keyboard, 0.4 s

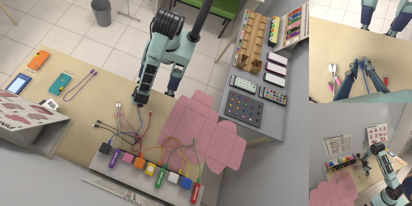R -5 1055 448, -7 94 33, 98 1 18, 19. Base. Camera 1105, 9 92 38, 100 -10 0

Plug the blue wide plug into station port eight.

> d23 f11 s4 q4
